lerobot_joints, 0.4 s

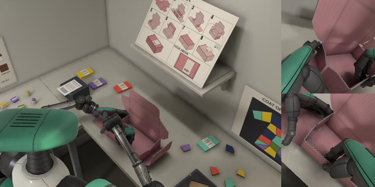R joints 56 12 -60 100 25 -100 64, 478 48 844, -19 3 -98, 98 -2 -19, 0, tips 17 42 124, 22 54 126, 5 53 124, -13 49 121, -28 51 110. L joints 51 48 -55 77 131 -47 -12, 549 119 838, -31 -83 -47, -94 35 0, 96, tips 15 36 106, 21 -130 106, 4 -131 108, -12 -131 104, -31 -125 84. Torso joints 223. Base. Camera -201 -534 1972, 60 42 -68, 57 -82 0
{"right_j1.pos": 56.3, "right_j2.pos": 11.7, "right_j3.pos": -59.9, "right_j4.pos": 100.0, "right_j5.pos": 25.0, "right_j6.pos": -99.6, "right_j7.pos": 64.3, "right_grip.pos": 0, "right_thumb_x.pos": 16.8, "right_thumb_y.pos": 41.5, "right_thumb_z.pos": 123.7, "right_index_x.pos": 21.8, "right_index_y.pos": 54.4, "right_index_z.pos": 125.6, "right_middle_x.pos": 4.8, "right_middle_y.pos": 52.7, "right_middle_z.pos": 124.1, "right_ring_x.pos": -12.6, "right_ring_y.pos": 49.0, "right_ring_z.pos": 121.3, "right_little_x.pos": -27.7, "right_little_y.pos": 50.8, "right_little_z.pos": 109.7, "left_j1.pos": 50.5, "left_j2.pos": 47.8, "left_j3.pos": -55.4, "left_j4.pos": 77.2, "left_j5.pos": 131.0, "left_j6.pos": -46.9, "left_j7.pos": -11.9, "left_grip.pos": 100, "left_thumb_x.pos": 14.9, "left_thumb_y.pos": 36.3, "left_thumb_z.pos": 105.9, "left_index_x.pos": 21.1, "left_index_y.pos": -130.5, "left_index_z.pos": 106.4, "left_middle_x.pos": 3.7, "left_middle_y.pos": -130.5, "left_middle_z.pos": 108.3, "left_ring_x.pos": -12.5, "left_ring_y.pos": -130.7, "left_ring_z.pos": 104.4, "left_little_x.pos": -30.6, "left_little_y.pos": -124.7, "left_little_z.pos": 83.7, "t1.pos": 222.5, "forward.pos": 0.0, "left.pos": 0.0, "turn_left.pos": 0.0}

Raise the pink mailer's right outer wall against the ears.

{"right_j1.pos": 55.6, "right_j2.pos": 11.8, "right_j3.pos": -60.4, "right_j4.pos": 99.3, "right_j5.pos": 25.1, "right_j6.pos": -99.3, "right_j7.pos": 64.3, "right_grip.pos": 0, "right_thumb_x.pos": 22.0, "right_thumb_y.pos": 82.4, "right_thumb_z.pos": 97.3, "right_index_x.pos": 18.6, "right_index_y.pos": 29.0, "right_index_z.pos": 112.5, "right_middle_x.pos": 4.7, "right_middle_y.pos": 43.0, "right_middle_z.pos": 118.6, "right_ring_x.pos": -11.4, "right_ring_y.pos": 43.7, "right_ring_z.pos": 118.8, "right_little_x.pos": -27.7, "right_little_y.pos": 50.7, "right_little_z.pos": 109.7, "left_j1.pos": 48.1, "left_j2.pos": 50.9, "left_j3.pos": -56.2, "left_j4.pos": 84.8, "left_j5.pos": 128.8, "left_j6.pos": -36.9, "left_j7.pos": -6.4, "left_grip.pos": 100, "left_thumb_x.pos": 14.9, "left_thumb_y.pos": 35.7, "left_thumb_z.pos": 106.7, "left_index_x.pos": 21.2, "left_index_y.pos": -127.1, "left_index_z.pos": 108.9, "left_middle_x.pos": 3.7, "left_middle_y.pos": -130.2, "left_middle_z.pos": 108.5, "left_ring_x.pos": -12.4, "left_ring_y.pos": -131.3, "left_ring_z.pos": 104.1, "left_little_x.pos": -30.3, "left_little_y.pos": -125.1, "left_little_z.pos": 83.9, "t1.pos": 222.0, "forward.pos": -0.1, "left.pos": -0.1, "turn_left.pos": 0.0}
